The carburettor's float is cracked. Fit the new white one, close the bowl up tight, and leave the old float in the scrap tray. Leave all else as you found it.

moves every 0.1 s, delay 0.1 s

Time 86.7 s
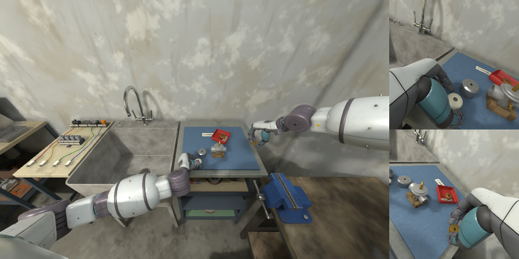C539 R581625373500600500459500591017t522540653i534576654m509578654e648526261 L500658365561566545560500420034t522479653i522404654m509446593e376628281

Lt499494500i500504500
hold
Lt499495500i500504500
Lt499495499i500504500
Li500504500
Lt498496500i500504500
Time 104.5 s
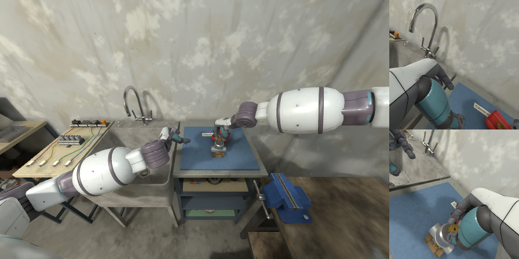C539 R534628382500600500459500591017t522540653i534576654m509579654e625527290 L479618376562557554566499425045t521487653i521397655m509445592e359608285

R500502500
hold
hold
R500501500
R500503500
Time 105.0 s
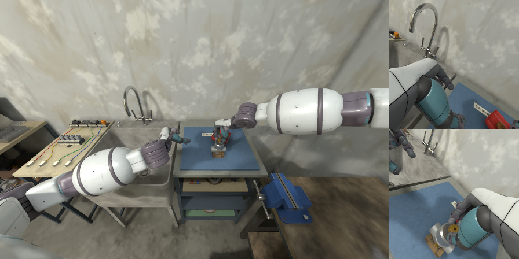C539 R534628382500600500459500591017t522540653i534576654m509579654e625528290 L479618376562557554566499425045t521487653i521397655m509445592e359608285

R500505500
R500504500
R501503501500503500500t500510497m500495499
R501503501500509500500t501512497i499496499
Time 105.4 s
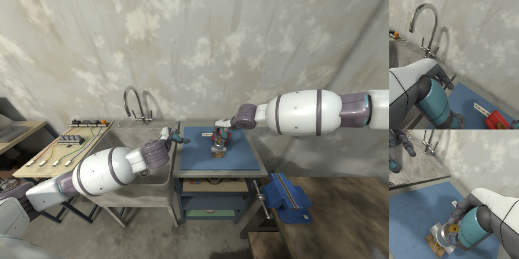C539 R534629382500600500459500591017t522540653i534576654m509578654e625528290 L479618376562557554566499425045t521487653i521397655m509445592e359608285

R501503501499522500500t501514496i499495498m499494498e500517503
R502503501499535500500t501515495i499494498m499492497 L500500501
R501503502500543499500
R500503502500548499500m500493498
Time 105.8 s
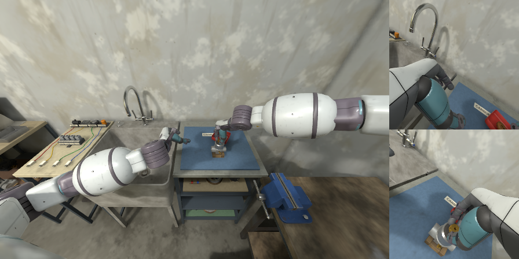C539 R534629383499600500497500600016t522541653i534575654m509578654e622535294 L479618377562557554566499425045t521487653i521397655m509445592e359608285

R499504501499552499500t501514496e464508528
R500503501499553498500
R500503502499553498500
R500503501499553498500
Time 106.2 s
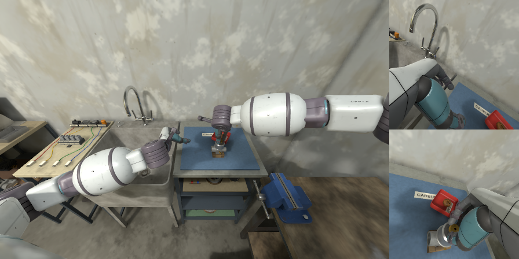C539 R534629383498600500559501581016t522540653i534575654m509578654e611538302 L479618377562557554566499425045t521487653i521397655m509445592e360609285

R500503501499553498500
R500504500498553498500e452503522
R500503500498554499500e454497519
R500503500498554499500e458497516
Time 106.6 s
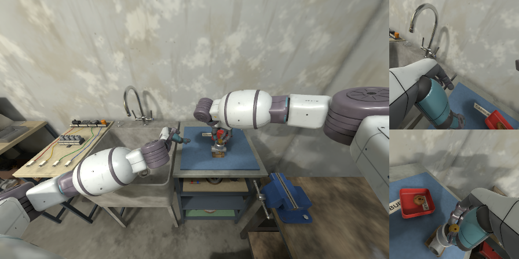C539 R534630384499600501599501514016t521540653i534575654m509578654e593542312 L479618377562557554566499425045t521487653i521397655m509445592e359609285

R500503499498553499500e463496513
R501502499499552499500e471503510
R501502499499553499500e479506506
R501502499498553500500
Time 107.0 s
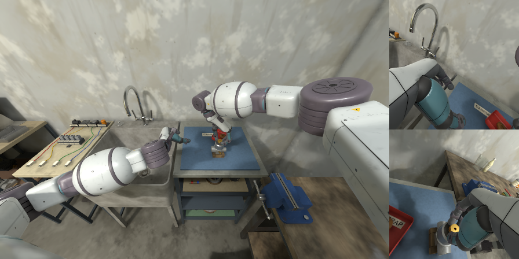C539 R534629384500600502579501439016t522540653i534575654m509578654e578541317 L479618376562557554566499425045t521487653i521397655m509445592e360609285

R501502500498553500500e500516499
R501502500499553501500 L500500500
R501502500499553501500
R502502499499553501500
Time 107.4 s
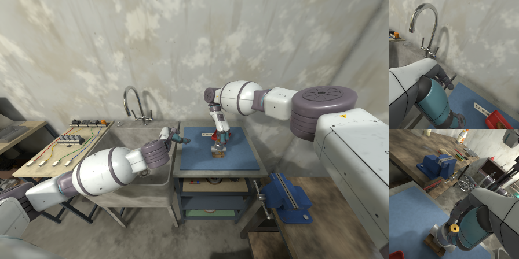C539 R535630383501600501502501400016t522540653i534575654m509578654e580548316 L479618376562557554566499425045t521487653i521397655m509445592e359608285

R501501499499543501500
R500501499499522501500
R499501500
R499501500500501501500
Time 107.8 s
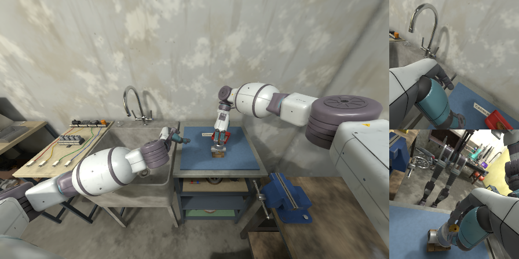C539 R534630383500600500455500411016t521540653i534575654m509578654e588550314 L479618376562557554566499425045t521487653i521397655m509445592e359608285

hold
hold
R500501500t501508498i499497499m500496498
R500500500500498500500t500501500i500499500m500499500
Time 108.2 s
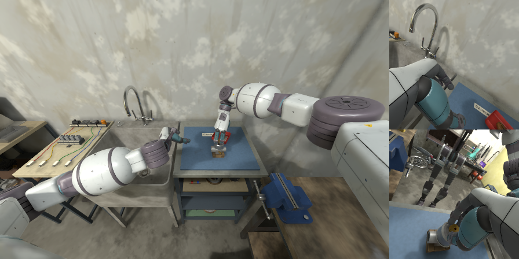C539 R535630383500600500454500411016t521540653i534575654m509578654e589550313 L479618376562557554566499425045t521487653i521397655m509445592e359608285

R499499500500493500500t500499500i500501500m500501500
R499498500500486500500
R499498500500471499500t500500499i500501500m500501500
R498499500501456500500t499500500i500501500m500501500e469489510
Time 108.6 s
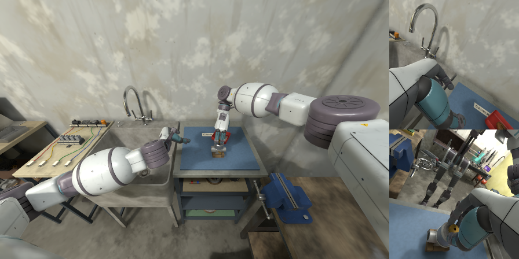C539 R535629383499600500464500407020t522538653i534577654m509580655e586550314 L479618376562557554566499425045t521487653i521397655m509445592e359608285

R497499500501449500500t499497500i500504500m500504500
R498499500501448499500i500503500
R499500499501448498500m500502500
R500500500501448499500t500498500i500501500m500499500
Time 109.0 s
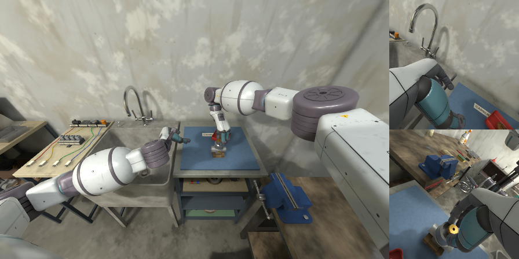C539 R534629383499600500543501410026t521535653i534580654m509584655e576543318 L479618377562557554566499425045t521487653i521397655m509445592e360608285

R500499500501448499500i500502500m500499500e504474498
R500500500501448499500
R500499500501448499500i500502501
R500499500501448500500
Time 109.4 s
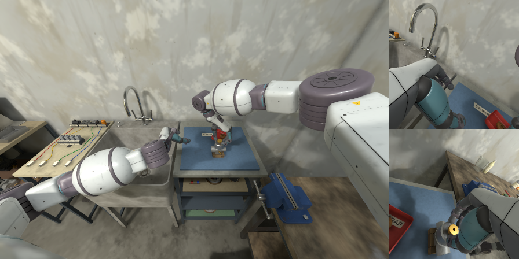C539 R534629384499600500590501457027t521534653i534581654m509583655e578535317 L479618376562557554566499425045t521487653i521397655m509445592e359608285

R500499500501448500500
R501500499501449500500e538487484
R501500499501449501500
R502500499501448501500
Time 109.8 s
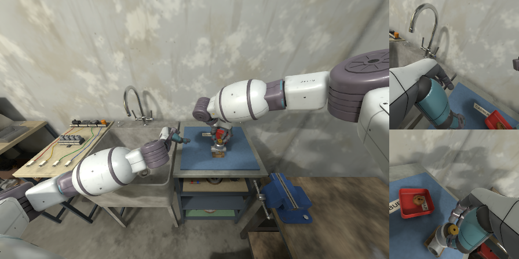C539 R534629383501600499591500542028t521534653i534583655m509583655e594526310 L479618376562557554566499425045t521487653i521397655m509445592e359608285

R501498499502448501500
R500499498501448502500
R501500498501448502500
R502499500501449502500e537495473
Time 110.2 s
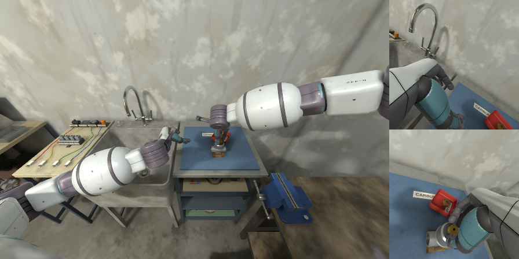C539 R534629383501600499535500594028t521534653i534583655m509583655e612522299 L479618376562557554566499425045t521487653i521397655m509445592e359608285

R502500500501455502500
R501500500500461502500
R500501499500467501500e506487492
R500498501501481502500
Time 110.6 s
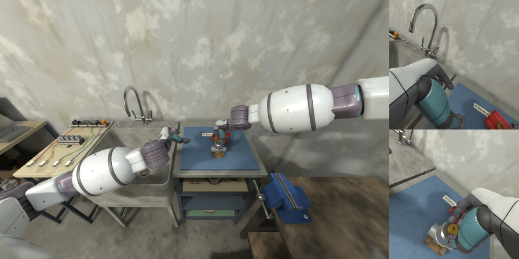C539 R534630382501600500477501597028t521534653i534583655m509583655e618520294 L479618377562557554566499425045t521487653i521397655m509445592e359608285

hold
R501499501500499501500
hold
hold
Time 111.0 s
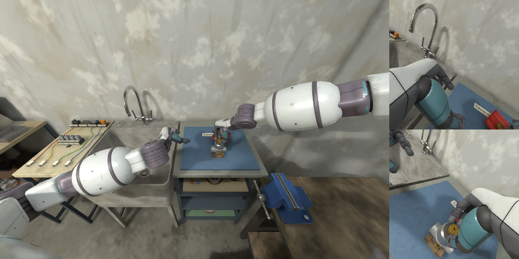C539 R534629382500600501460499592028t521534653i534583655m509583655e619517292 L479618376562557554566499425045t521487653i521397655m509445592e359608285

R500501500500501500500t500502500i500497500m500498500e503505499
R500501500500502500500t500505500i500494500m500495500e505509498
Ri500494500m500495500e506511498
R501500500500501500500t500504500i500494500m500495500e506510498
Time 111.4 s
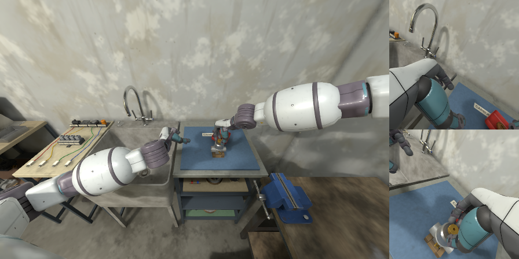C539 R534629382500600501461500592024t521536653i534580655m509581655e620519292 L479618377562557554566499425045t521487653i521397655m509445592e359608285

R500501500500501500500t500499500i499494500m500495500e504508499
R500500500500502500500t500503499i499497499m500498499
R500501500500504500500t501510498i499496498m500496498
R500501499500508500500t502518495i499494497m500495497
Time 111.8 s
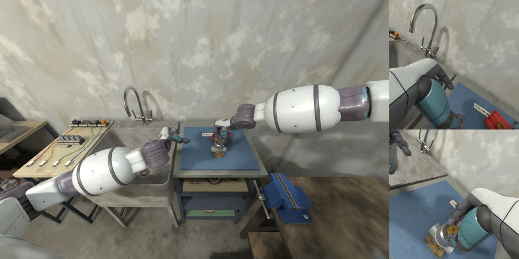C539 R534630383500600501464499593019t521537653i534575655m509577655e621522292 L479618377562557554566499425045t521487653i521397655m509445592e359608285

R500501499499521500500i499493497m500493497e504522502
R500500500499535500500t502516495i498491497m500492496
R500500501500543500500
R499500501500548499500m499492497
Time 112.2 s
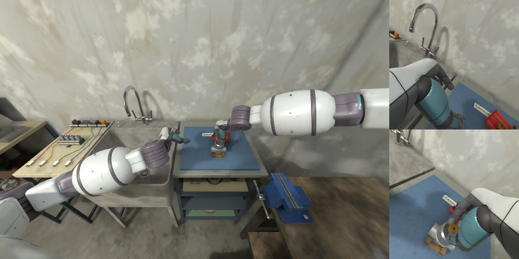C539 R534629382499600500502500600016t521539653i534576654m509577654e619530295 L479618376562557554566499425045t521487653i521397655m509445592e359608285

R498500501500552498500
R498501502499553498500
R499501502499552499500e454508528
R500501501499552498500e452504526
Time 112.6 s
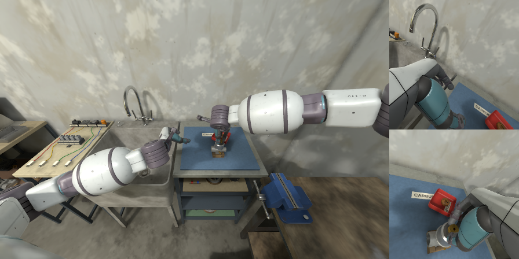C539 R534629383498600500563501577016t521539653i534575654m508576654e608534303 L479618376562557554566499425045t521487653i521397655m509445592e360608285

R500500501499553498500
R499501501498553498500
R499501500498552499500e464520516
R499501500499552499500e464507514
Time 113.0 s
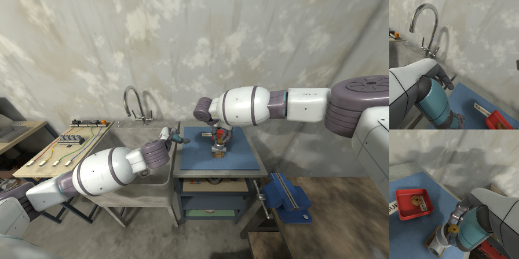C539 R534629384499600501600501509016t521539653i534575654m508576654e591539313 L479618377562557554566499425045t521487653i521397655m509445592e360609285

R500500500499552499500e464497512
R500500500498552499500e470498508
R500500500498553500500
R501500500499553500500
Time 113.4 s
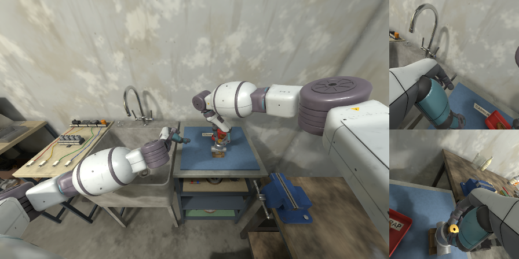C539 R534629383500600501577501436016t521539653i534575654m508576654e578540317 L479618377562557554566499425045t521487653i521397655m509445592e360608285

R501500501499552500500
R501500500499552501500
R501499500499552501500e523510493
R502499500499552501500
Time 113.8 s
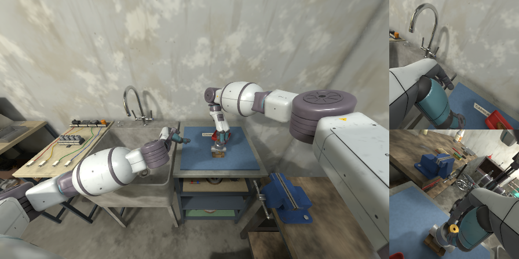C539 R534630383501600501499501400016t521539653i534575654m508576654e581549316 L479618376562557554566499425045t521487653i521397655m509445592e359608285

R501499500499540501500
R501498500500520501500
hold
R499499500
